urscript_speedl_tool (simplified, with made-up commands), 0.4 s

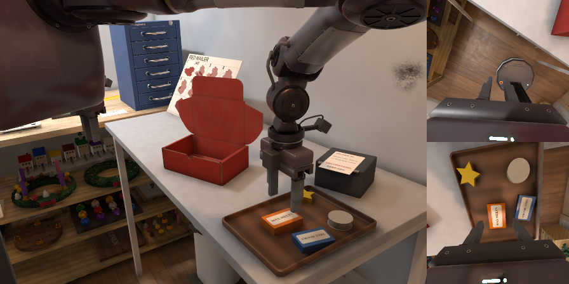R 129 365 600, 0 100 0, 45 0 -89, 64. L -373 320 914, 0 100 0, 81 0 -58, 25. Base. Camera 441, -2 36 93, 100 5 0

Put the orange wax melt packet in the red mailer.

right: speedl(in_tool([0.000, -0.004, 0.052, 0.00, 0.00, 0.00]), a=5)
right: rq_move(106)
left: speedl(in_tool([-0.001, -0.001, 0.000, 0.00, 0.00, 0.00]), a=5)
left: rq_move(196)
set_base([0.000, 0.000, 0.000])
